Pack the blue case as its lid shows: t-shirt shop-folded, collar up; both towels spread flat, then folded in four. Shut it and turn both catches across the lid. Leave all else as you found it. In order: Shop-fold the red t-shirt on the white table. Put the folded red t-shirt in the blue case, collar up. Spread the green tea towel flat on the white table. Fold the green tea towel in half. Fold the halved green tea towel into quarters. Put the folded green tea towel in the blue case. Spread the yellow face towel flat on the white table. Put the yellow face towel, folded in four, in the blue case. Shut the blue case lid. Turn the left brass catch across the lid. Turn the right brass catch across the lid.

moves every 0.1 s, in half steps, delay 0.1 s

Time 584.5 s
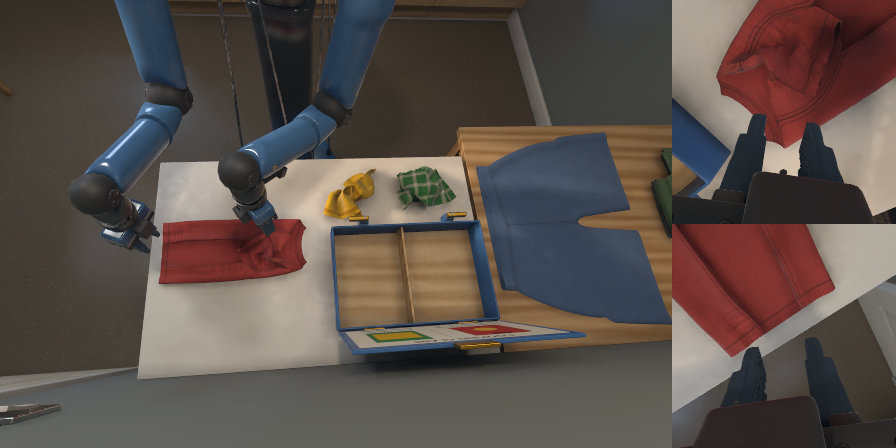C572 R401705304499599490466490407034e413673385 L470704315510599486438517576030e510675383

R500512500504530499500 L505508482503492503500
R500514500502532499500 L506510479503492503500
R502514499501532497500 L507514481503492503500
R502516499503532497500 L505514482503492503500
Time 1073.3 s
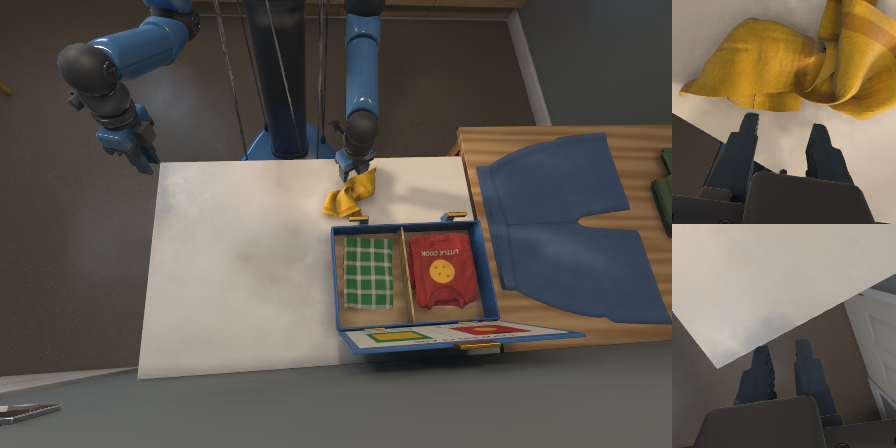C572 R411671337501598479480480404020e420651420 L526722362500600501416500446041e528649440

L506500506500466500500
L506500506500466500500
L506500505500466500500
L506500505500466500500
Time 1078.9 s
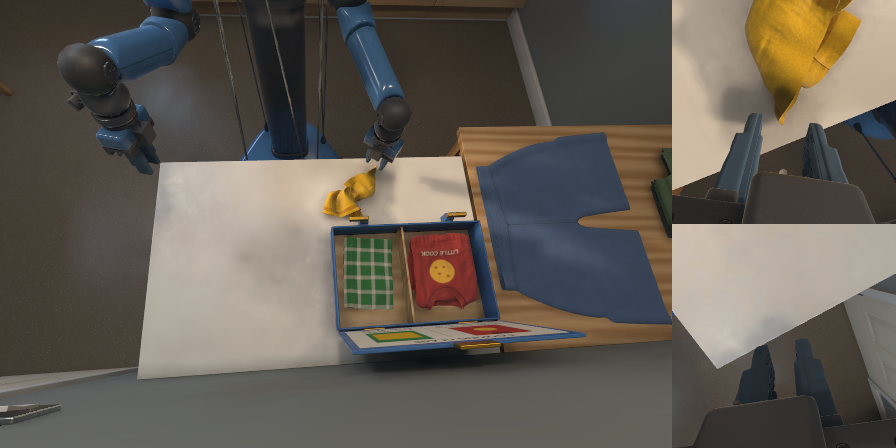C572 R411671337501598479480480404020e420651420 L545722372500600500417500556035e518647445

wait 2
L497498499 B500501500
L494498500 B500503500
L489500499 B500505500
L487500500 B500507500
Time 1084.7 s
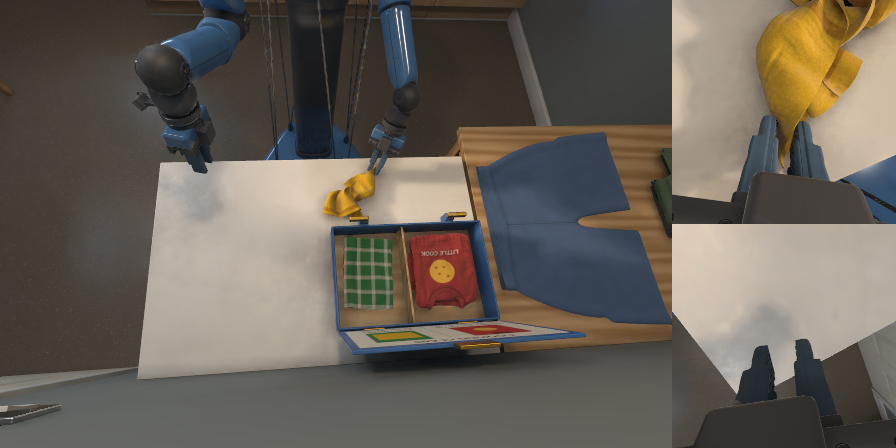C572 R439671339501598479480480404020e448651421 L545733370474581447411500545015e544639464

hold
L500500500500500500497
hold
L500498500500500500497
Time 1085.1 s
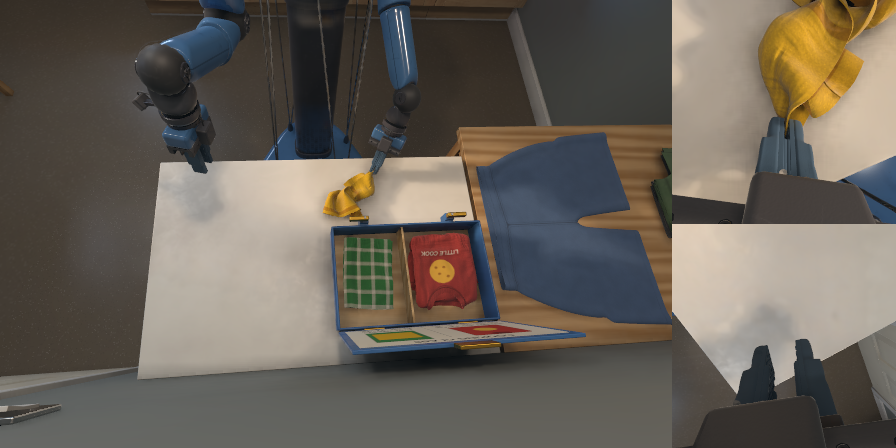C572 R439671339501598479480480404020e448651421 L545733370474581447411500545002e544639464

hold
L500500500
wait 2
R500500500499500498503 L499494498
R499500498499500496500 L499488496
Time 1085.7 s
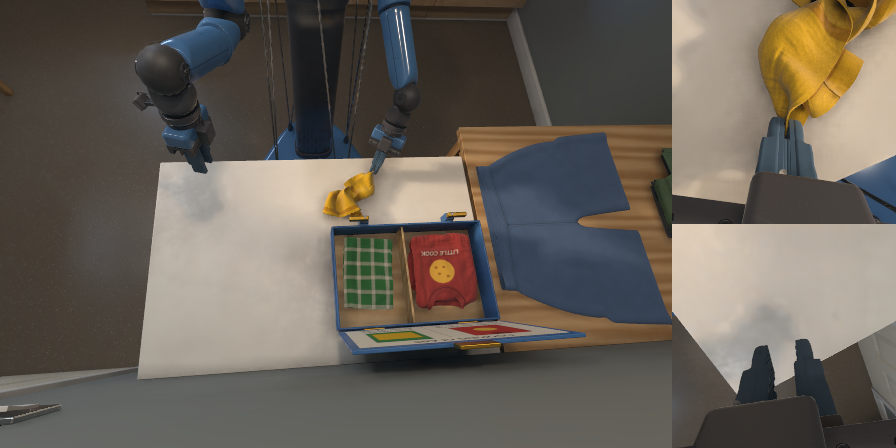C572 R439671339501598479480480404020e448651421 L545733370474581447411500545002e544639464

R497500497500500494500 L496484495500502500500
R497498497500500494500 L496482495
R497498497498500494500 L496482493502502499500
R497500497498500494500 L496480493
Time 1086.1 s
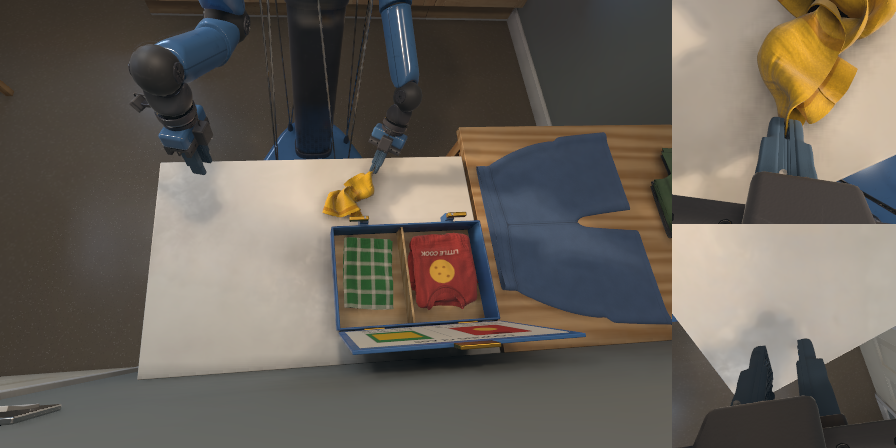C572 R438671338505598479479480404023e449651420 L544730369473581448411500545002e545639465

R497500499500500492500 L496478493
R499500496500500492500 L496476493500502500500
R496500495500500492500 L493476492
R496500495500500492500 L493474490502502499500
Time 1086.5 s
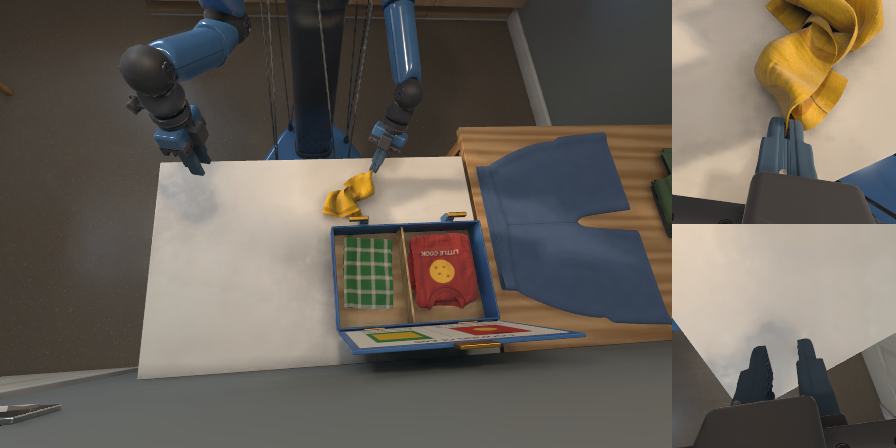C572 R438671338510597478478481404023e449651419 L543725368473581449411500547002e547638466

R496500495497500490500 L492472488
R496500495497500490500 L492470488502502499500
R496498495499500490500 L492468488
R496498493498498488500 L492466488499502498500
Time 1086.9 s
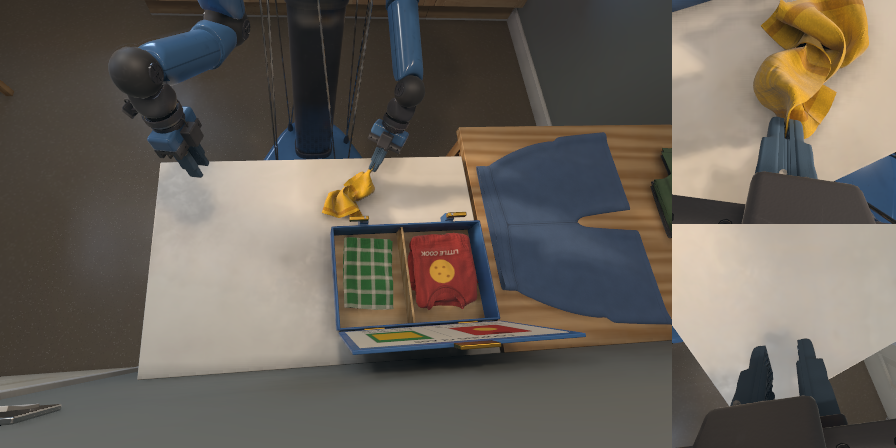C572 R437671336517596477477481405023e449651418 L542719365473582450412500548002e551638467

R496500493498498488500 L490466487499504498500
R496500493498500488500 L489464485
R496500493498500488500 L489462485499504496500
R495500491499500490500 L487460485498506492500
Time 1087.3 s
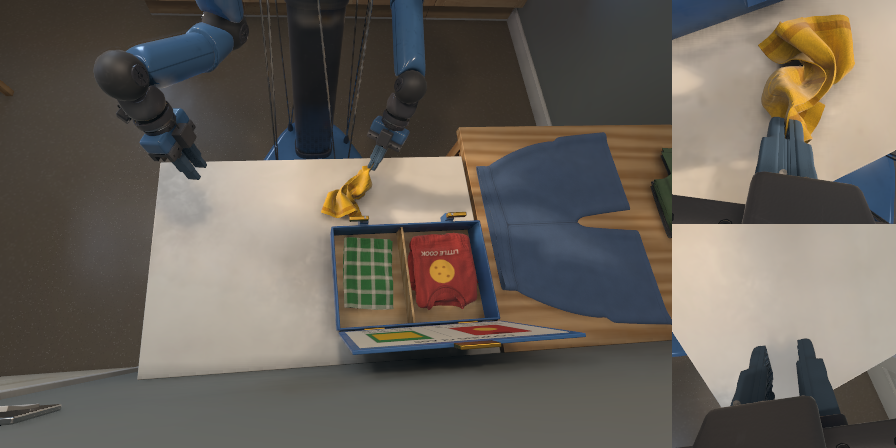C572 R436671335526594476476482405023e448651416 L540711362473583451413501549002e554638467

R495500491499500490500 L486458483496508489500
R495500491498500488500 L486458481495508489500
R495500489498500486500 L484456482495508489500
R492500488498500488500 L482454483495508489500
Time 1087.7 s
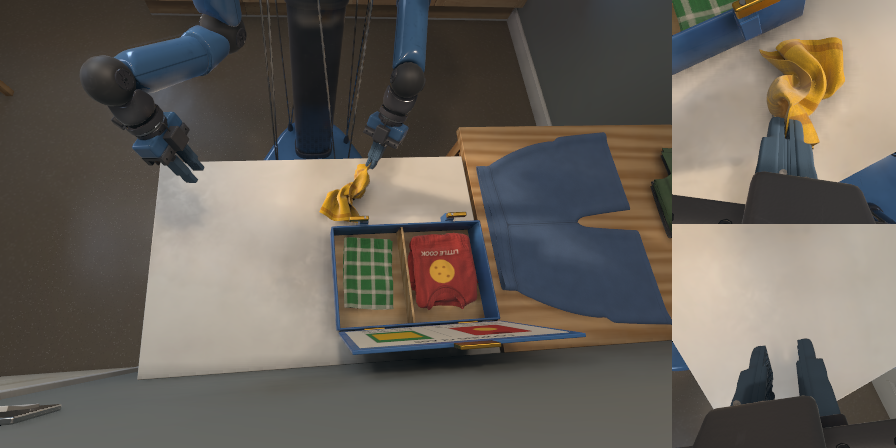C572 R435671333534591475474483405023e447651413 L537702359476583450416508554002e561639466

R492500488498500488500 L481454481496510489500
R494500487498500486500 L481452481496510489500
R493498485498500486500 L479450479495508489500
R494498487498500488500 L476452478495508489500
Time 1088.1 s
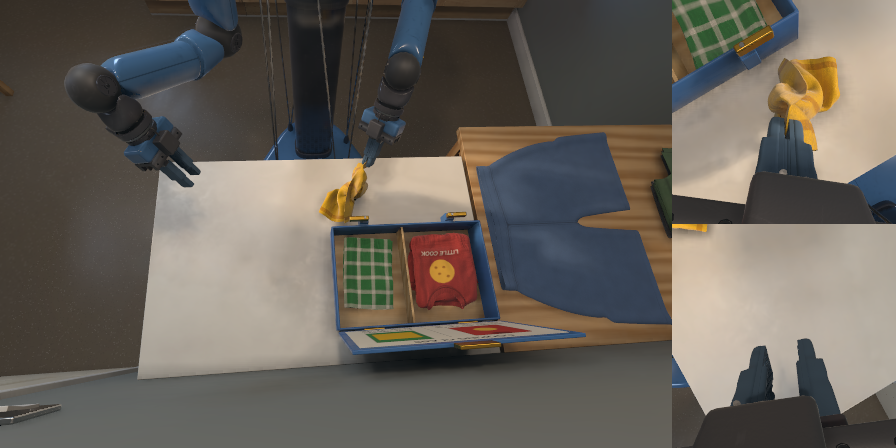C572 R434671330543586474473485405023e445651410 L533692355480583449421517559002e567641461

R494500487498500488500 L476450478494510487500
R496500487498500486500 L478450477494510487500
R496500487498500486500 L476450478496508487500
R496500487498500486500 L476450476496508487500
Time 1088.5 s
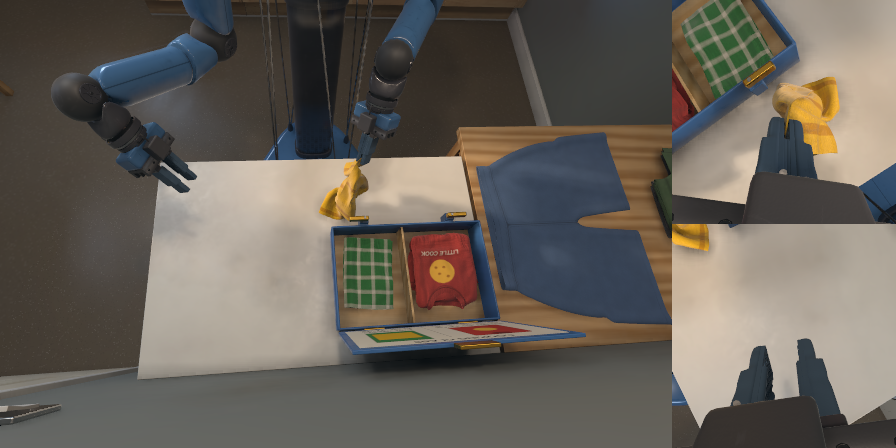C572 R432671327552581473471486405023e442650407 L528681350484583446427527563002e570644453

R498498486498500486500 L475448474494510487500
R498498488498500486500 L475448474495510489500
R499500490498500486500 L473450475496510489500
R499500490498498486500 L473450473496510487500
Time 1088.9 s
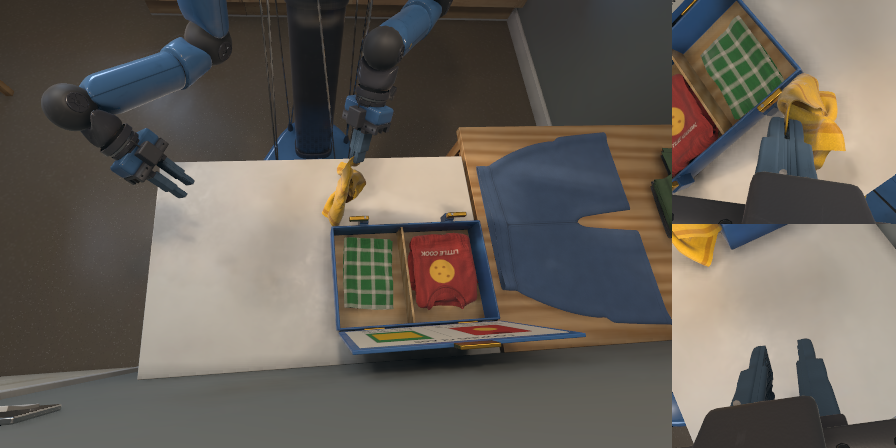C572 R432671324560575471470488405023e440650404 L522670344488582444435536567002e568648442

R500500487498498486500 L472448471496510487500
R500502487500500485500 L470448472496510487500
R499502490500500487500 L468448472496512487500
R499500490498500488500 L468448470496512489500
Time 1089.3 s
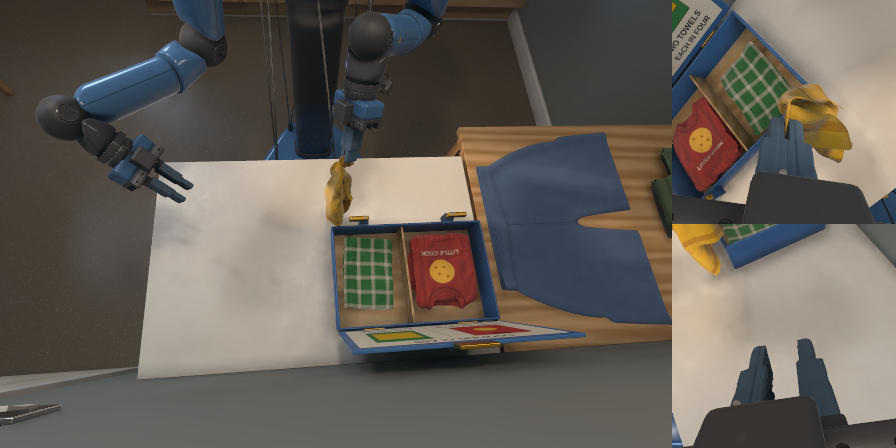C572 R432671322568567471470490405023e438649402 L516659338492581442444544570002e561650429

R501500489498500486500 L470450470496510489500
R501502489498500486500 L470450470496510487500
R501502489498500488500 L470452470496510489500
R501500489498500488500 L472454469496510489500
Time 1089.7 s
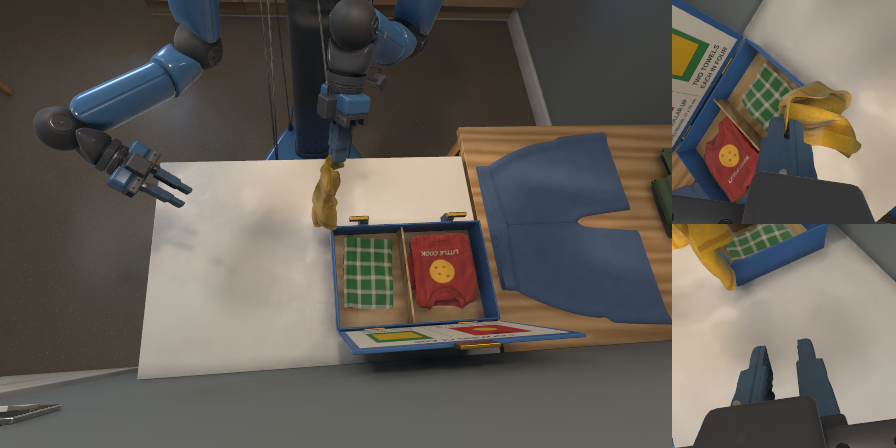C572 R432672319575559470469492405023e436649400 L509648332495580441454551573002e551651415

R501500489498500488500 L475456468496510489500
R501502489498500488500 L475458468496508489500
R503502489498500488500 L477460467496508489500
R503500489498500488500 L478462469496510489500
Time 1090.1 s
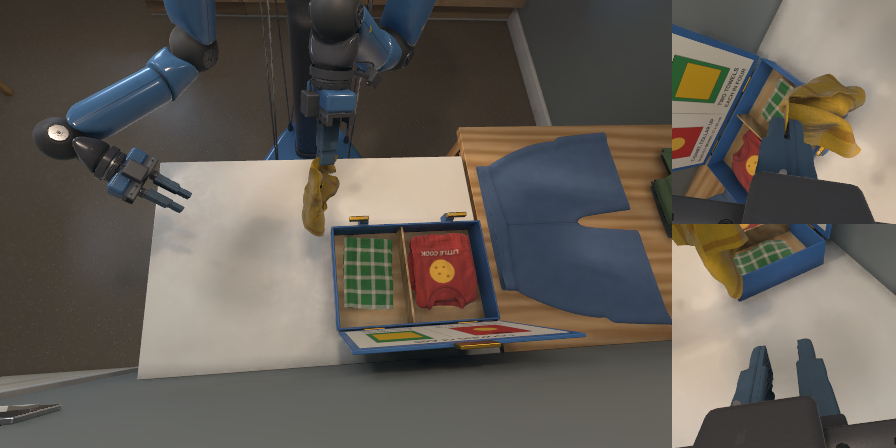C572 R432672317580552470468494405023e434648397 L503638325497579439464556575002e541648403

R503500489498500488500 L482464468496510489500
R501500489497500490500 L484468467497508490500
R503502489497500490500 L485470467498506492500
R505502488499500490500 L487472464498506492500
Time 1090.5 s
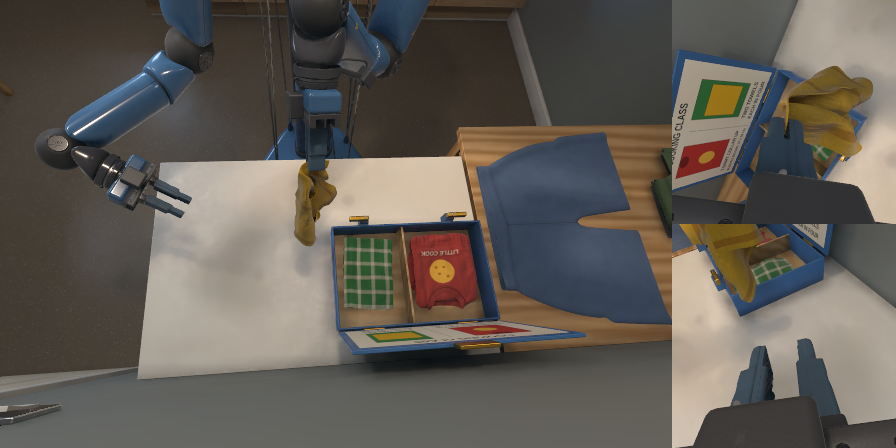C572 R432672314584544469468495405023e432647395 L499630317500578438474560576002e533644394

R505500490499500490500 L487474464496506493500
R505500490499500490500 L487474466496506495500
R505500490500500492500 L489476466498506494500
R507500489500500492500 L489478466498504494500
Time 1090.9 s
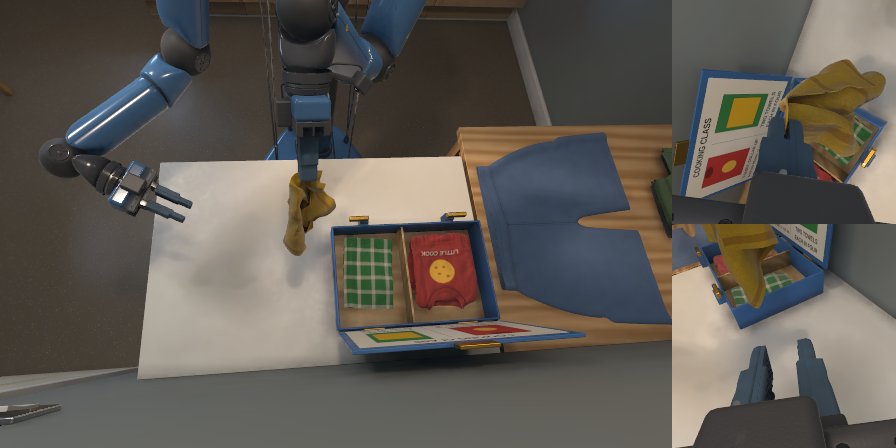C572 R433673312588537469468497405023e431647393 L496625310501577436480563575002e528640387

R507502489498500492500 L492478467498504494500
R507502489498500492500 L492480467498506494500
R507500489500500492500 L492482469496506495500
R508500491500500494500 L493484471496504495500
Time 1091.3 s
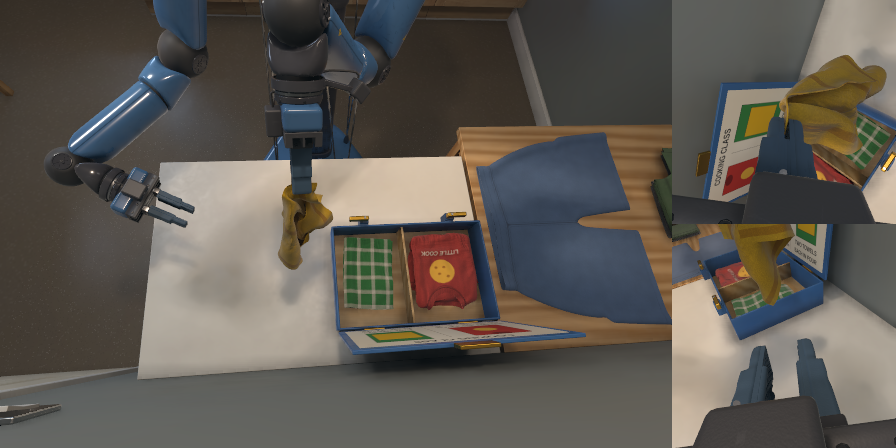C572 R435673309590531469468498405023e430646391 L494620302502576435486564575002e524636381

R506500492498500494500 L495484470499504496500
R506500492498500494500 L495486472499504496500
R506500492500500494500 L496486474499504496500
R506502494500500494500 L495488476498502494500
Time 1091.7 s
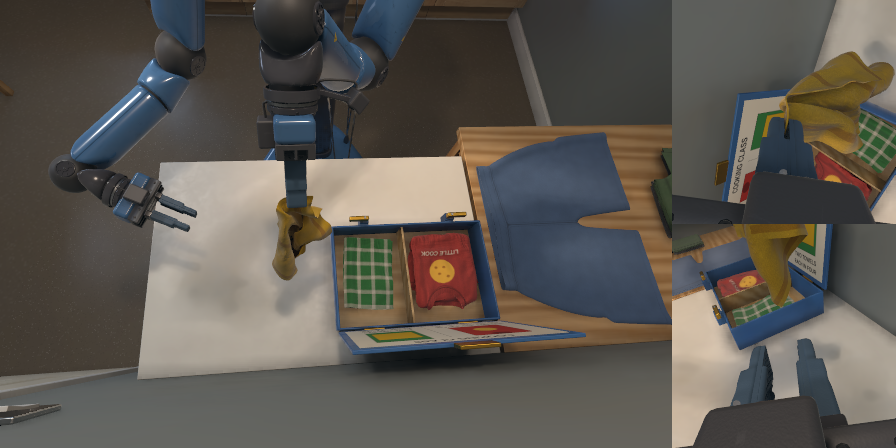C572 R436673307591527469468499405023e429645390 L492617295503575434491566575002e522632376

R505500494498500494500 L495490478499502496500
R505500494499500496500 L496490480497504497500
R505500494499500496500 L498490480
R505500494499500496500 L499492484499502498500
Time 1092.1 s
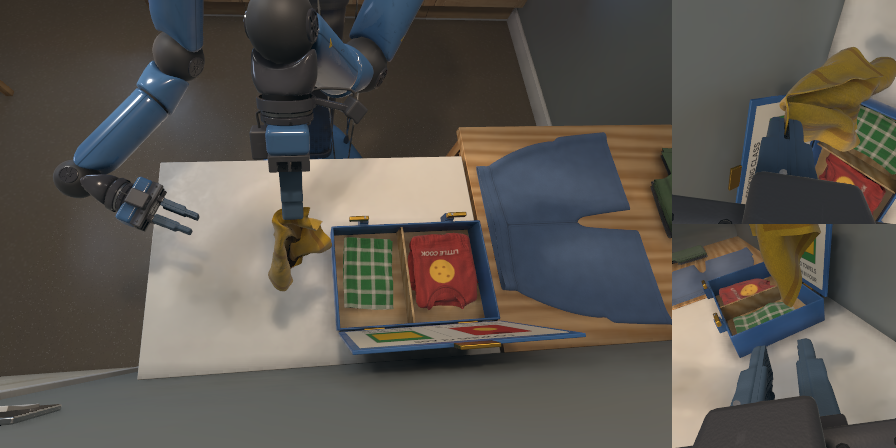C572 R437674306592523469468500405023e428645388 L491615290504574433494567574002e521629373

L500496492
hold
hold
hold
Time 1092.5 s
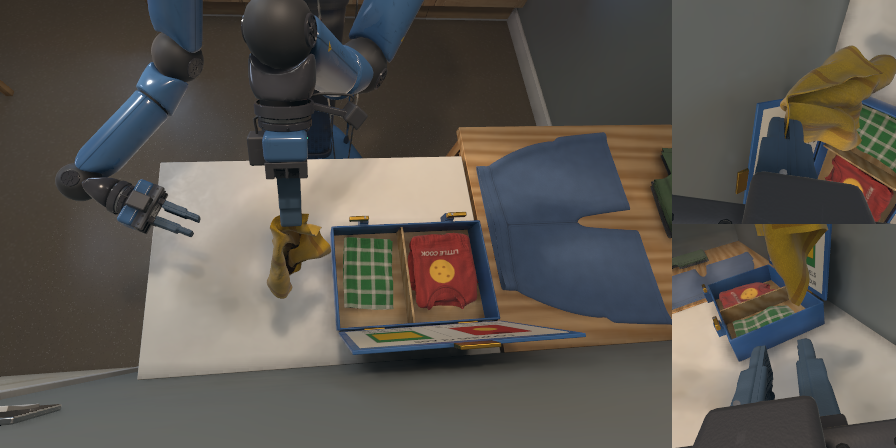C572 R438674305593521469468500405023e428644387 L491614288504574433495567574002e520628372

hold
hold
hold
hold
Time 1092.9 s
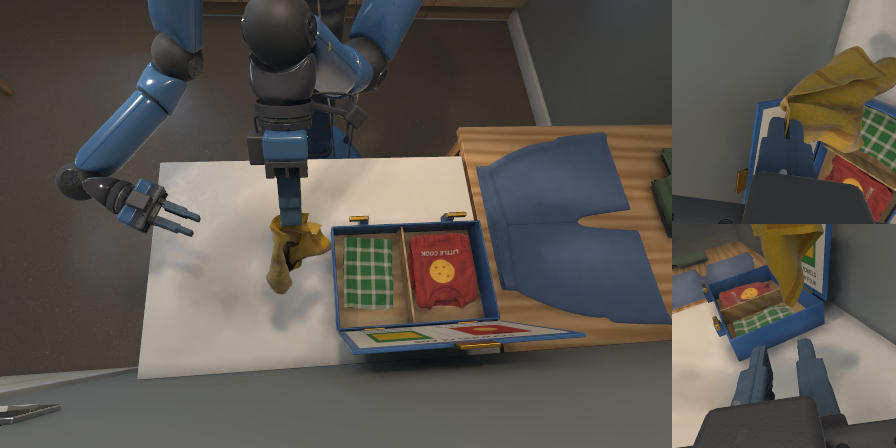C572 R438674305593521469468500405023e428644387 L491614288504574433495567574002e520628372

hold
L501498502
hold
hold
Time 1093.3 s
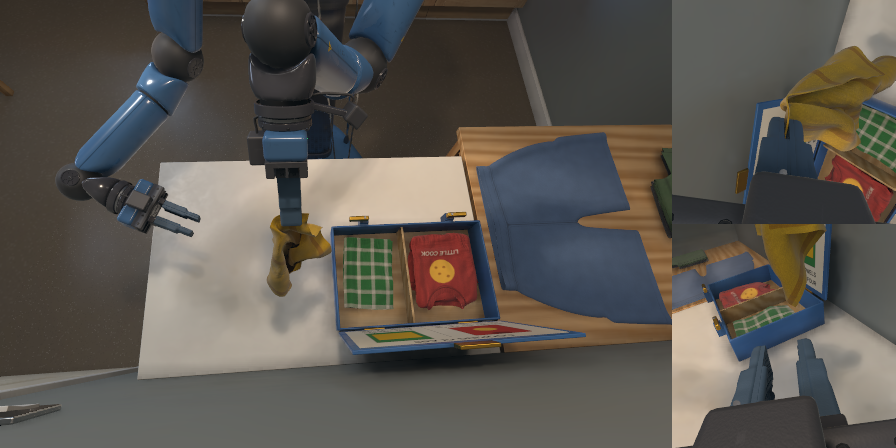C572 R438674305593521469468500405023e428644387 L491614288504574433495567574002e520628372

hold
hold
hold
hold
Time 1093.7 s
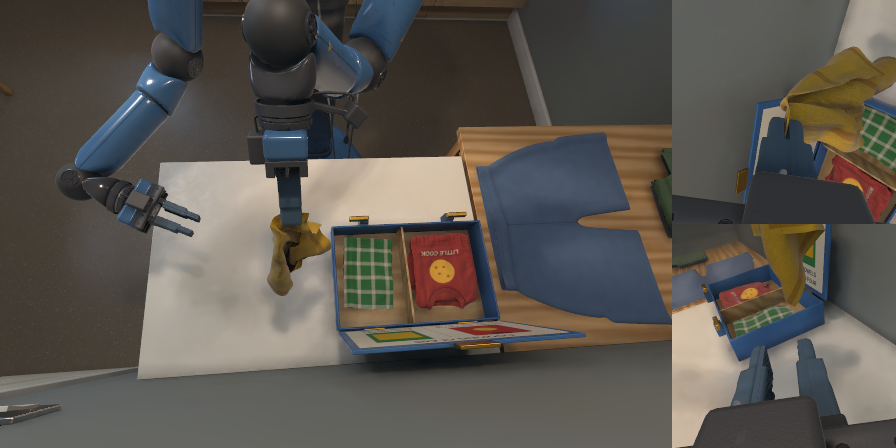C572 R438674305593521469468500405023e428644387 L491614288504574433495567574002e520628372

hold
hold
hold
hold
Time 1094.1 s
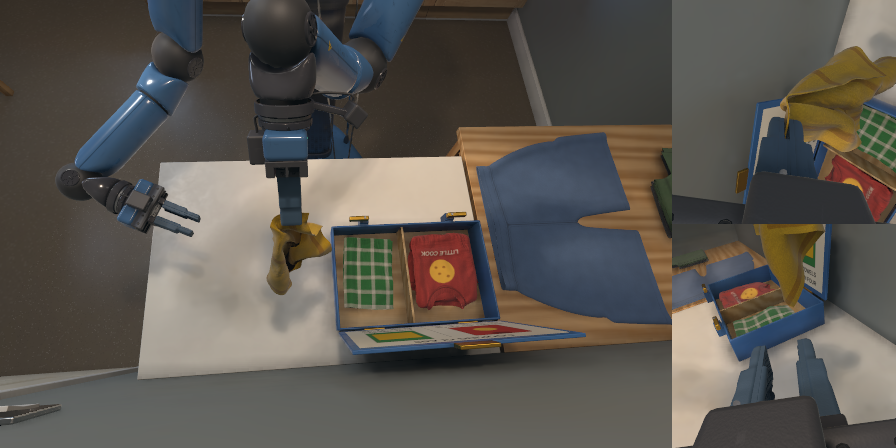C572 R438674305593521469468500405023e428644387 L491614288504574433495567574002e520628372

hold
hold
hold
hold
